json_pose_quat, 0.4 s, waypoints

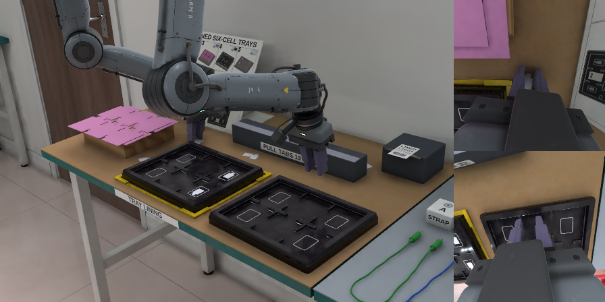R 265 -341 100, 21 0 -98, 0 -100 0, 24. L 342 176 16, 4 27 -96, 99 -14 0, 19. Base. Camera -727 -1087 732, 62 66 -42, 70 -71 -7
{"right": {"position": [0.265, -0.341, 0.100], "rotation": [0.002, 0.995, -0.001, 0.104], "gripper": 0.024}, "left": {"position": [0.342, 0.176, 0.016], "rotation": [0.091, -0.748, -0.649, -0.106], "gripper": 0.019}, "base": [0.000, 0.000, 0.000]}

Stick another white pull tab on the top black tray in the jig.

{"right": {"position": [0.265, -0.340, 0.100]}, "left": {"position": [0.337, 0.177, 0.017], "gripper": 0.017}}
